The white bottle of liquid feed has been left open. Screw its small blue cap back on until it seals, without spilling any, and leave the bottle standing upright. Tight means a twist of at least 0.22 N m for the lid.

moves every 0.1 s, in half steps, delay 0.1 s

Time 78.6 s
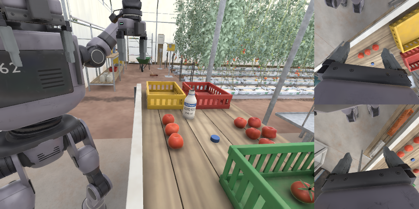C524 R433510337500600500562500578094e392471280 L475512395500600501562499578094e459466465

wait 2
L504500502498498500500
L510498504496494500500
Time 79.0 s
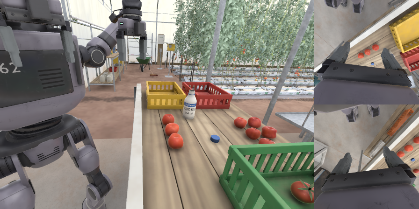C524 R433510337500600500562500578094e392471280 L475512395500600501562499578094e459466465

L518498505492490500500
L526498507490488500500e497516518
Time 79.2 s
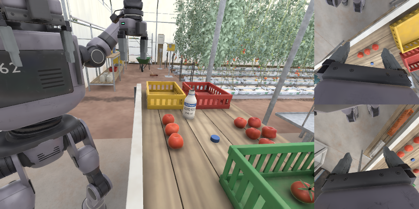C524 R433510337500600500562500578094e392471280 L476511396500600499560501580094e459467465

L532498511486486500500e495520522
L537498515484482501500e497528526
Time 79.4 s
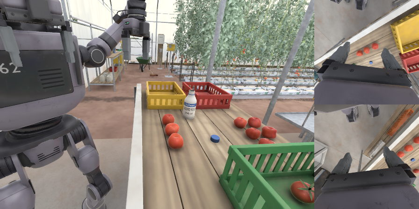C524 R433510337500600500562500578094e392471280 L479511397500600495556504582094e459469467

L543500517482478503500e501534528
L549504518482476503500e503540528
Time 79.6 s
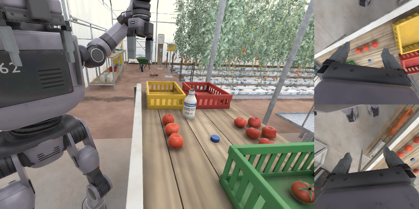C524 R433510337500600500562500578094e392471280 L483511398500599488551510586094e459472470

L555506522480476505500e505546528
L559512524478474505500e507554528
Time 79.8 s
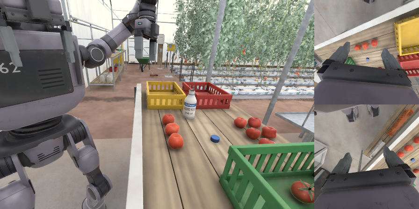C524 R433510337500600500562500578094e392471280 L488512400500598481543517589094e459476473

L561520524478474507500e509556526
L563528520478474509500
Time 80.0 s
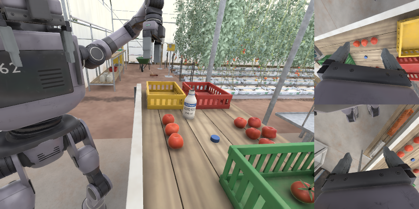C524 R433510337500600500562500578094e392471280 L494513403500596473534525591094e460481476

L565536516478474511500
L564546512480474511500e524568509
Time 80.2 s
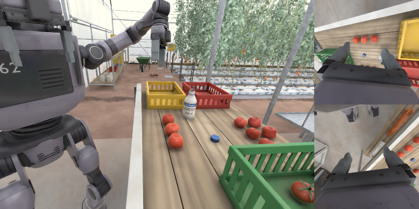C524 R433510337500600500562500578094e392471280 L501516405499594465524534591094e461488478

L562554506482476513500e528570503
L560562494486480512500e534572495
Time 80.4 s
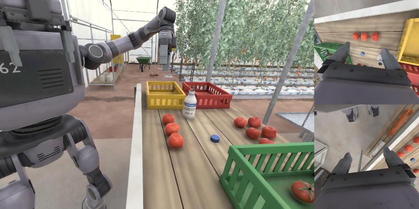C524 R433510337500600500562500578094e392471280 L508521406499591458514541590094e464495479

L558566484488482512500e540566485
L555572474492486512500e543562477
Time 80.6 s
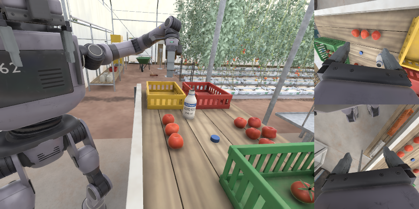C524 R433510337500600500562500578094e392471280 L514527405497589454506546588094e467502479

L551572464496488512500e545554469
L545574455500490510500e549548460
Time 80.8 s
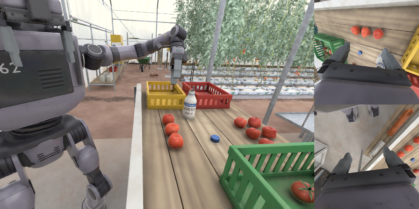C524 R433510337500600500562500578094e392471280 L520535402495587451500549587094e472509477

L540572445502494508500e550544452
L536566441506496506500e548530448
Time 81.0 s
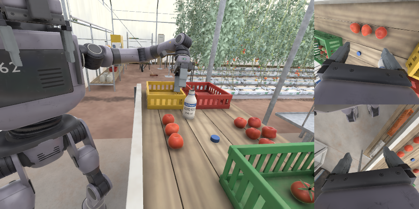C524 R433510337500600500562500578094e392471280 L524542397493587451495549587094e477514472

L536560437510498502500e548514442
L534552435516500497500e546504438
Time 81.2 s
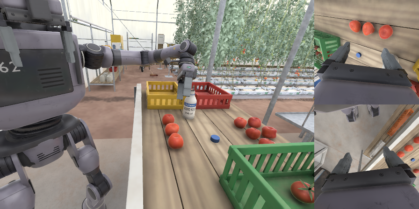C524 R433510337500600500563500578094e392471280 L528549391492588453493546588094e482518467

L530546439518502493500e542494439
L530538445520502489500e536488441
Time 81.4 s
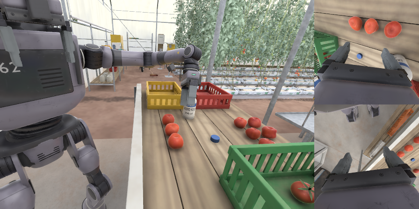C524 R433510337500600500562500578094e392471280 L532554384493591458493541591094e487518460

L532530451522500487500e532480441
L535520455521500483500e530476439
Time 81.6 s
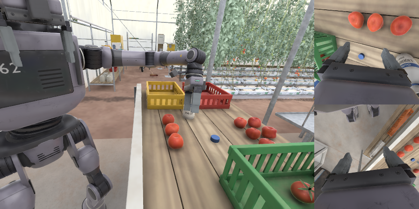C524 R433510337500600500562500578094e392471280 L535558378496594465496535594094e491517454

Re498498498 L537510461521502481500e524470441
L539502471521502479500e518464445
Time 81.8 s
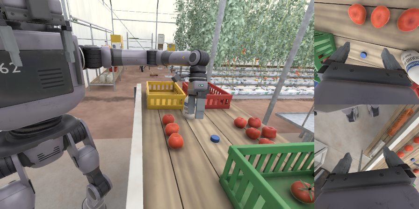C524 R433510337500600500562500578094e392471280 L539560374502596472497528596094e494515447

L539494479521500477500e512464454
L541486483519500477500e510464454
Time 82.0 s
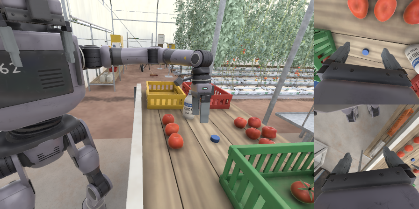C524 R433510337500600500563500578094e392471280 L543560371508598480500520598094e496511441

L540480487517498477500e507464460
L536478493515498479500e503468468
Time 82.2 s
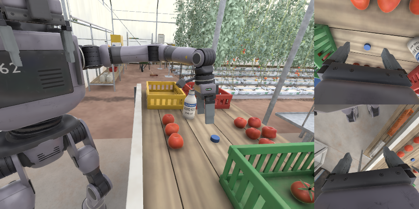C524 R433510337500600500562500578094e392471280 L547558369516598487501513599094e497507436

L534476497515498479500e501470472
L530476499513498482500e501474474
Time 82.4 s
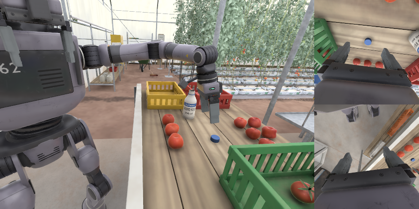C524 R433510337500600500562500578094e392471280 L551556369524597492501508600094e497504433

L524478497510500486500e499478480
L520482499508500490500e498482486
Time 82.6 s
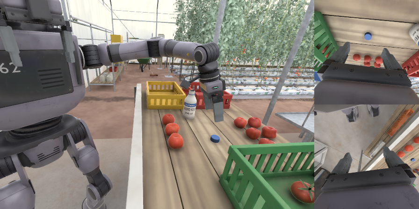C524 R433510337500600500562500578094e392471280 L554553368530595497500503600094e497501430

L514488502506500492500
L506494500
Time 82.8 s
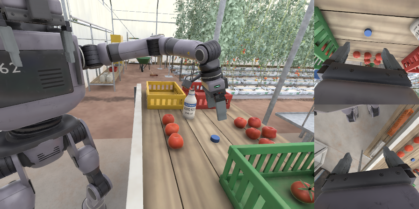C524 R433510337500600500562500578094e392471280 L556552368533594499500500600094e497499428

hold
hold
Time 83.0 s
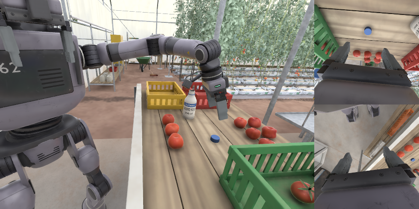C524 R433510337500600500562500578094e392471280 L556551368534594500501500600094e497498428

L502514500500500500460
L506528502
L510548502
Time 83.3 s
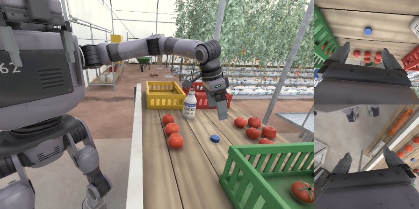C524 R433510337500600500562500578094e392471280 L556552368534594500501500600094e497499428

L512560502
L512568502
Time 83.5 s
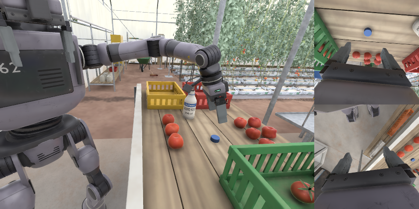C524 R433510337500600500562500578094e392471280 L557556368534594500501500600073e498501427

L514568502
L514568502
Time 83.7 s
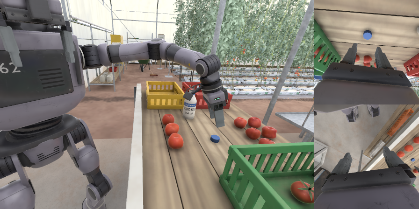C524 R433510337500600500562500578094e392471280 L559563369534594500500500600054e498504426

L514566502
L512556500
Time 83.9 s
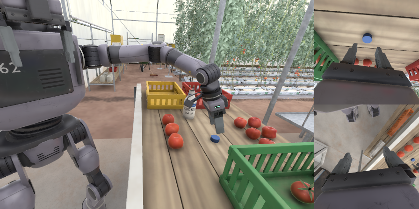C524 R433510337500600500562500578094e392471280 L560571369534594500500500600054e499507425

L508544500
L506530500
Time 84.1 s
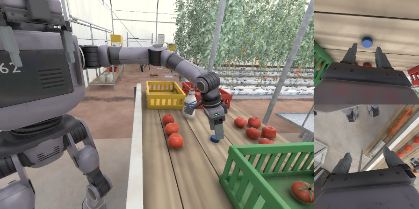C524 R433510337500600500562500578094e392471280 L562577369534594500500500600054e499510423

L504520500
L502510500
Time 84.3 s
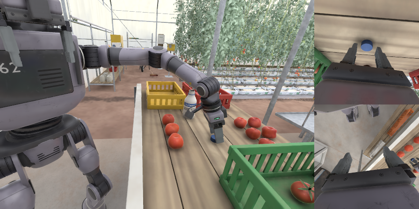C524 R433510337500600500562500578094e392471280 L562580369534594500500500600054e499511423

hold
hold
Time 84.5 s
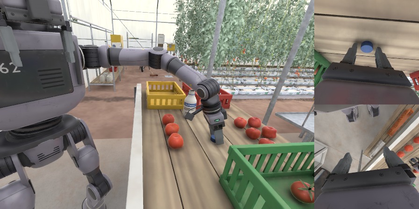C524 R433510337500600500562500578094e392471280 L562582369534594500500500600054e499512422

L500500500500500500460
L500500500500500500460
L500500500500500500460
hold
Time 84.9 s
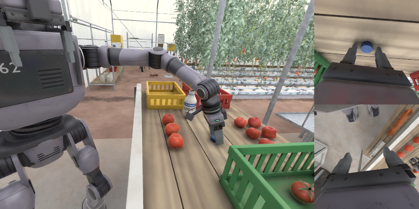C524 R433510337500600500562500578094e392471280 L563582369534594500500500600054e499512422

hold
L500498500500500500467
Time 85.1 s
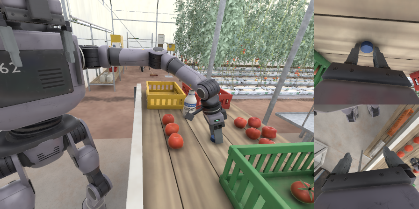C524 R433510337500600500562500578094e392471280 L562582369534594500500500600032e499512422

hold
hold
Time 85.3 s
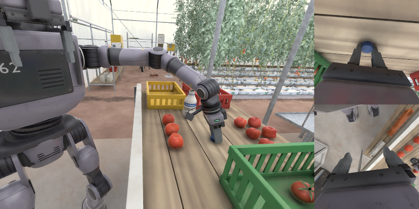C524 R433510337500600500562500578094e392471280 L562582369534594500500500600032e499512422

hold
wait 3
L498478508
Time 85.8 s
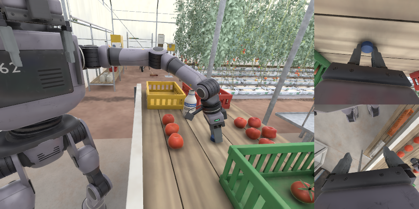C524 R433510337500600500562500578094e392471280 L562581369534594500500500600032e499512422

L495452516500496500500
L491420526498480502500e495456526
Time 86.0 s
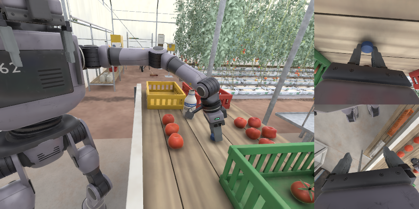C524 R433510337500600500562500578094e392471280 L562579370534594500500500600032e499511423

L487402536498460506500
L487392540498438510500
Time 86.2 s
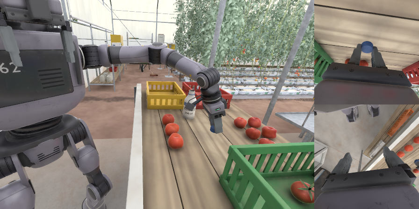C524 R433510337500600500562500578094e392471280 L561570373533594502491501600032e499507426

L486392547498420512500
L480398553496414512500
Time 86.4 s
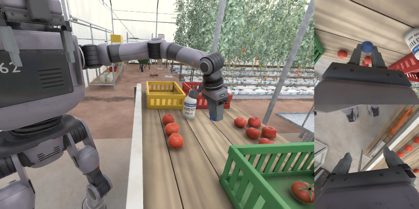C524 R433510337500600500562500578094e392471280 L560559377528595509468501595032e498502427

L474406565492412510500
L469430583490412508500
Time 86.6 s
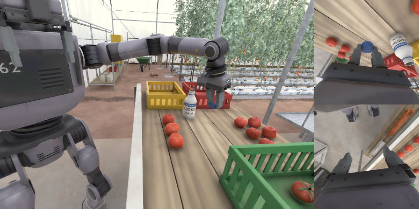C524 R433510337500600500562500578094e392471280 L557548383520597515440500580032e497498427

L465450599490410508500
L461478607490410506500
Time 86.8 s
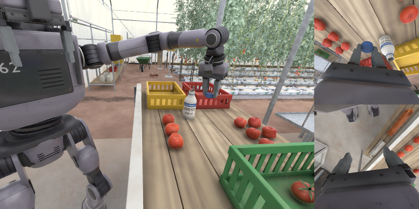C524 R433510337500600500562500578094e392471280 L554541392513598517418501557032e496495431

L459496605488414504500
L463506593490424502500
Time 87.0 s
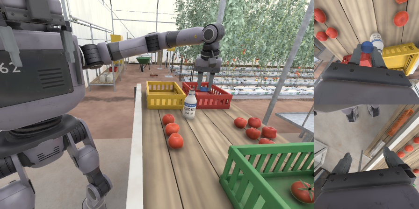C524 R433510337500600500562500578094e392471280 L550540403505599516404501529032e494496439

L471506577492436502500
L482506553494456500500
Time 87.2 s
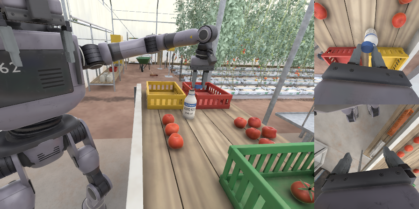C524 R433510337500600500562500578094e392471280 L546540413501599513400500503032e491498448

L489504534496472500500
L495502516498486500500
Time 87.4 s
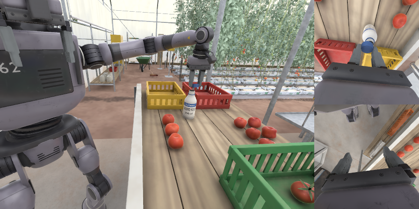C524 R433510337500600500562500578094e392471280 L544541418499599511401500489032e489500454

hold
hold
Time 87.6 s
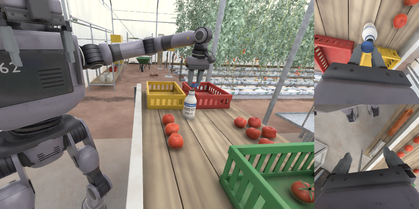C524 R433510337500600500562500578094e392471280 L544541419498599510401500485032e488501456

hold
hold
L500500500
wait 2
L498502500
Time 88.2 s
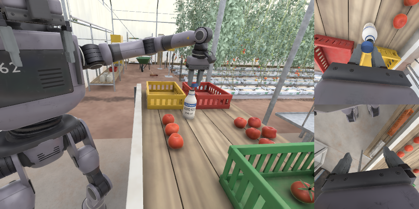C524 R433510337500600500562500578094e392471280 L544541419498599510401500485032e488501456

L496506500
L492508500e496496506
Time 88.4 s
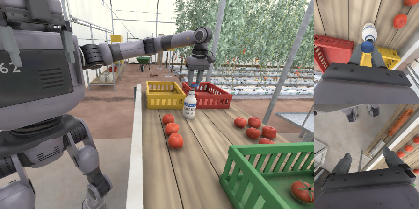C524 R433510337500600500562500578094e392471280 L543541419498599510401500485032e488501456

L492508500
L492506500
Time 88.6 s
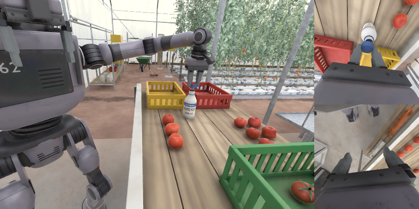C524 R433510337500600500562500578094e392471280 L543542419498599510401500485032e488501456

L494510500
L498512500
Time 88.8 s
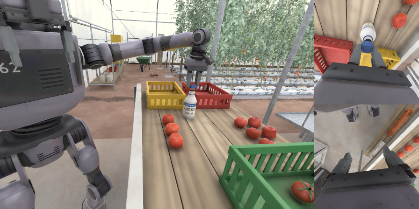C524 R433510337500600500562500578094e392471280 L542543419499599510401500485032e487500457

L500512500
L500510500
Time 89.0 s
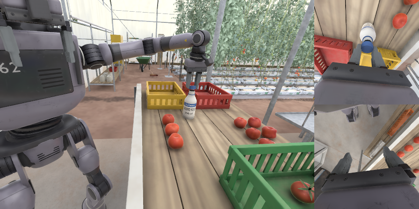C524 R433510337500600500562500578094e392471280 L542544419498599510401500485032e487501457

L500506498
L500504496504500500500
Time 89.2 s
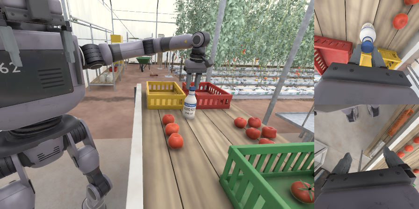C524 R433510337500600500562500578094e392471280 L542545419498599510401500485032e487501458

L500502496508500502500
L500502496510500502500
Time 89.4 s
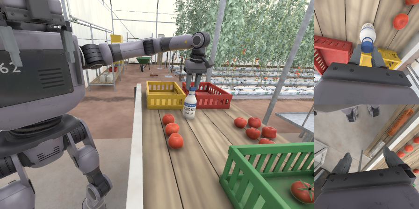C524 R433510337500600500562500578094e392471280 L542545418498599512401500485032e488501457

L502502496514500502500
L502504496520500503500
